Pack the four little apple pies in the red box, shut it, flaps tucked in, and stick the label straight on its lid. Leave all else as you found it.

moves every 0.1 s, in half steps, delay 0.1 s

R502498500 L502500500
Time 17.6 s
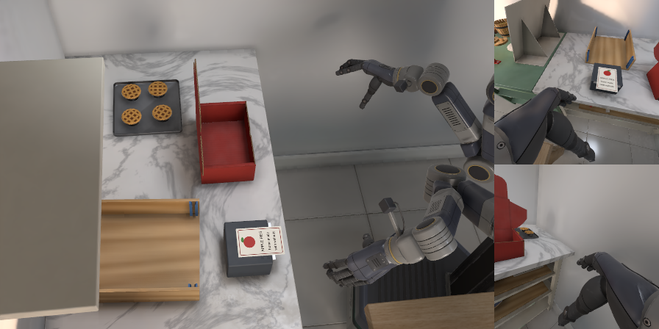C557 R592800508447585498444468577096t515488623i521606624m504606625r487607622l472604602e685815458 L574792377486584552578477559096t515512623i521394624m504394625r487393622l472396602e637784419

R502494500e500494500 L501494498
R502480500e500482500 L501480498e500480500
R501464498e500466500 L502464500e498466500
R501450498e495460503 L502452500e496456501
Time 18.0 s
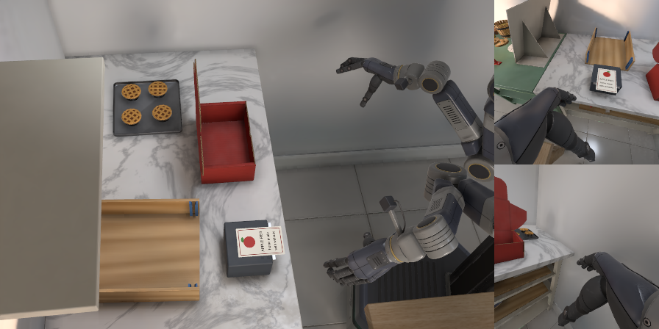C557 R592794508448585498444468577096t515488623i521606624m504606625r487607622l472604602e685812458 L574786377486584552578477559096t515512623i521394624m504394625r487393622l472396602e637780419

R502446500e491460506 L501446498e492452500
R502452500e495460503 L501452498e494456499
R501458498e500460500 L502458500e500460500
R501468498e507458496 L502468500e508464500
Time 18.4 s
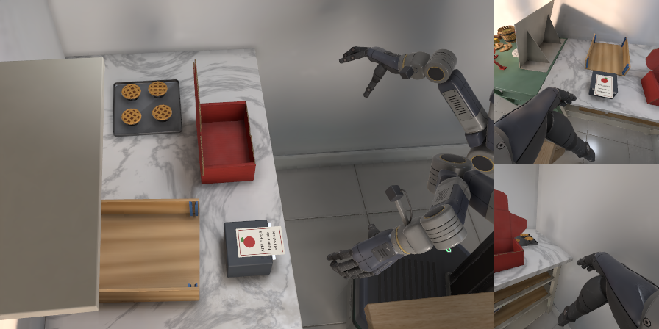C557 R592784508447585498444468577096t515488623i521606624m504606625r487607622l472604602e684803459 L574776377486584552578477559096t515512623i521394624m504394625r487393622l472396602e636770419

R502482500e511468493 L502482500e510476500
hold
L501500498
L501500498
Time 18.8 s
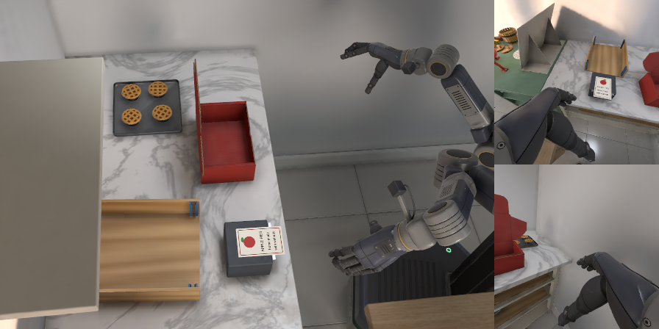C557 R592783508448585498444468577096t515488623i521606624m504606625r487607622l472604602e685799458 L574775377486584552578477559096t515512623i521394624m504394625r487393622l472396602e638767419

hold
hold
B502497502
B507491507
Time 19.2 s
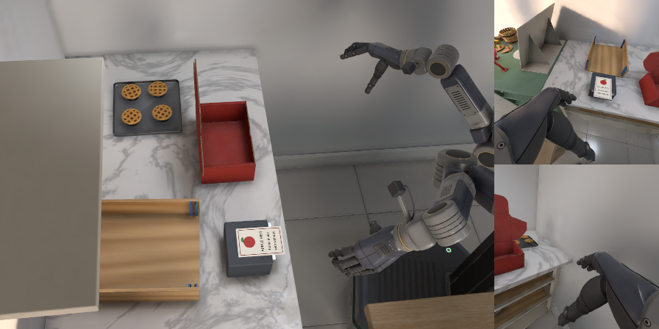C557 R591783508447585498444467576096t515488623i521606624m504606625r487607622l472604602e685799458 L574775376485584552578477559096t515512623i521394624m504394625r487393622l472396602e637767419

B513482514
B519474519
B525467524
B530462529
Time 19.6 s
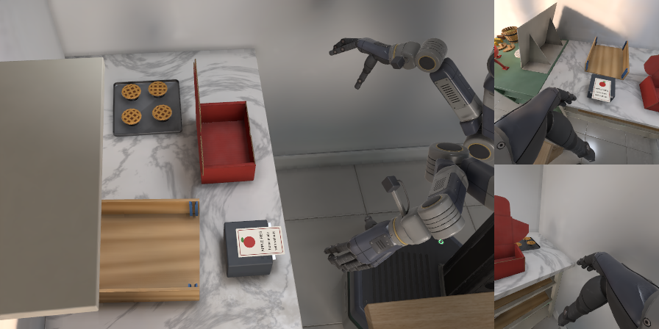C557 R580783514448585495440467573096t515488623i521606624m504606625r487607622l472604602e676799469 L570775381483584551574477563096t515512623i521394624m504394625r487393622l472396602e630767428

B533457534
B536453537
B539449539
B541447540
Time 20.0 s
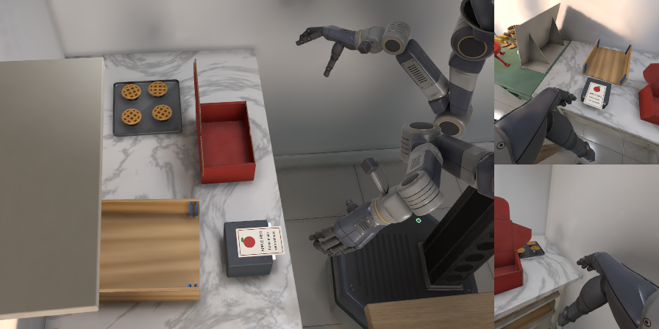C557 R556783524449585489433467566096t515488623i521606624m504606625r487607622l472604602e656799490 L560775391477584549567477571096t515512623i521394624m504394625r487393622l472396602e615767443

B542446541
B542447541
B541448540
B538451538
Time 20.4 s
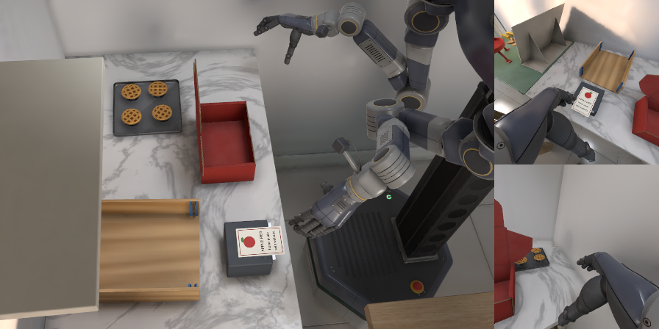C557 R523783532451585482424468556096t515488623i521606624m504606625r487607622l472604602e630799510 L546775401471584545557477579096t515512623i521394624m504394625r487393622l472396602e596767459

B535454535
B531459532
B527465527
B522471522
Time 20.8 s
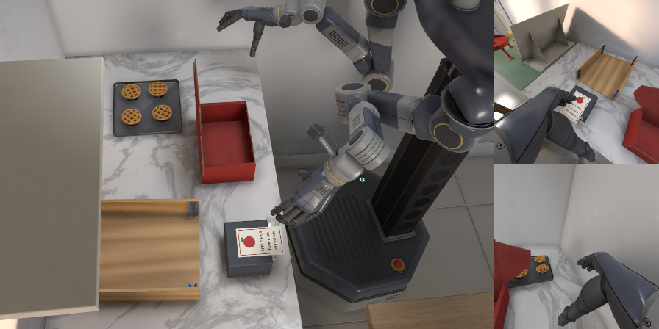C557 R502783536453585478419468549096t515488623i521606624m504606625r487607622l472604602e609799524 L536775407467584542549477584096t515512623i521394624m504394625r487393622l472396602e580767469

B517478517
B511485511
B505493505
hold
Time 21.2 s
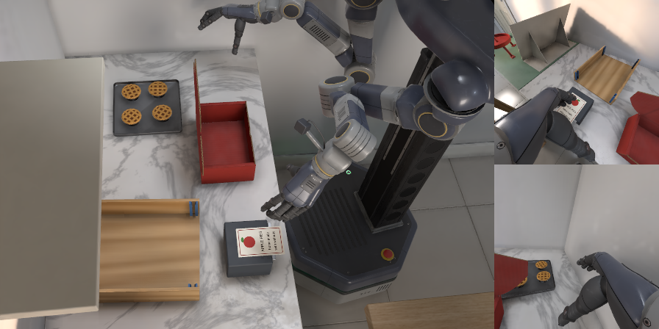C557 R495783536453585476418468547096t515488623i521606624m504606625r487607622l472604602e601799528 L533775409466584541547477585096t515512623i521394624m504394625r487393622l472396602e573767473

hold
hold
hold
hold
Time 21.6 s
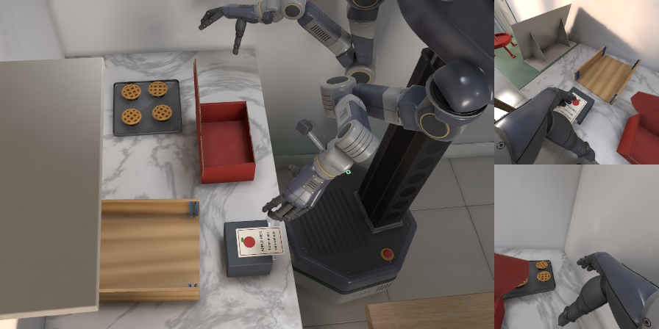C557 R495783536453585477418468547096t515488623i521606624m504606625r487607622l472604602e601799528 L534775408466584541547477585096t515512623i521394624m504394625r487393622l472396602e574767473

hold
hold
hold
hold
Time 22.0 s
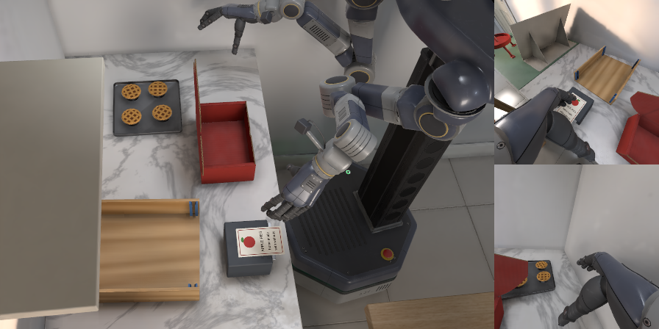C557 R495783536453585476418468547096t515488623i521606624m504606625r487607622l472604602e601799528 L533775408466584541547477585096t515512623i521394624m504394625r487393622l472396602e573767473

Ri501500500r500495501
Rm501500500r500472499l501485506
Ri502500500m502500500r501440477l505454502
Rr502441452l507437477
Rr505466447l506453454
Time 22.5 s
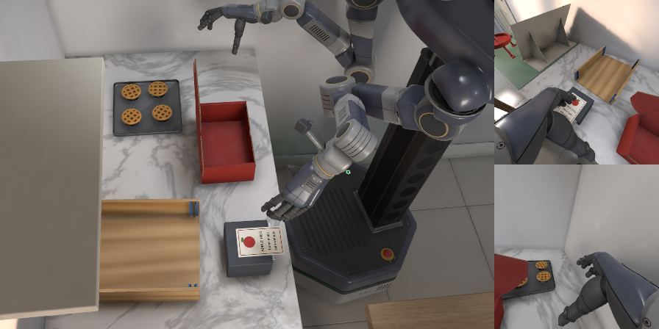C557 R495783536453585476418468547096t515488623i523605624m505606625r485559611l473571608e601799528 L533775408466584541547477585096t515512623i521394624m504394625r487393622l472396602e573767473

Rr503492468l504481457
Rr500500492l500499479
Rr500500498l501500496
R498502499502494500500t500506501i501490501m500493500r499501498l501501498
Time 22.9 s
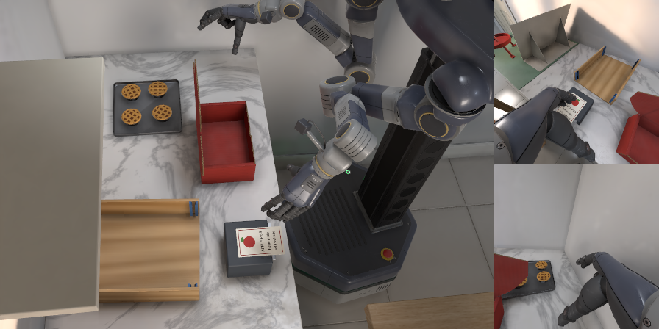C557 R495783536453585476418468547096t515488623i523606624m506606625r490540569l478538562e601799528 L533775408466584541547477585096t515512623i521394624m504394625r487393622l472396602e573767473

R486506493509482496500t500512501i501485501m500488500
R477510489515472494500t500512501i500486500m500488500l500501498
R473514488515466492500t500512500i500496500m500489500
R473514488515466492500t500505500i500497500m500495500
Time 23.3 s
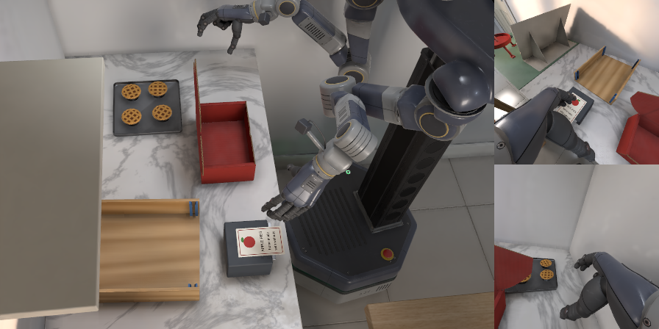C557 R491786534461589476409468528075t515501624i524590625m506593625r490540566l479539560e592800529 L533775408466584541547477585096t515512623i521394624m504394625r487393622l472396602e573767473

R472512486515466494500t500501500i500499500m501500500
R472512486515466494500t500505500i500495500m500498500r500500499l500500499
R470512485515466492500t500502500i500499500m500498500
R465512484515466492500t500505500i500498500m500497500
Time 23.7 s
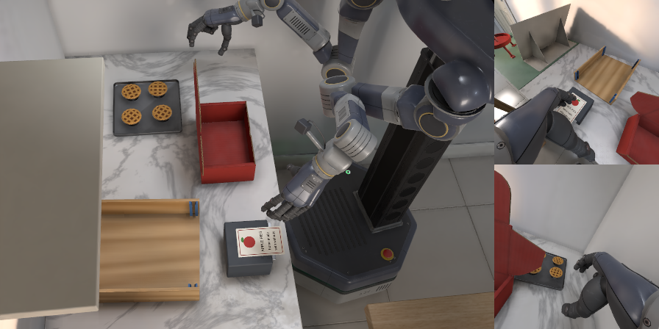C557 R485789531471593477404471503069t515505624i524587625m506590625r490540566l479539559e580800531 L533775408466584541547477585096t515512623i521394624m504394625r487393622l472396602e573767473

R463510482515466492500t500499500i500501500
R460510481515466492500r500500501
R456510478513466493500
R453510476513466493500
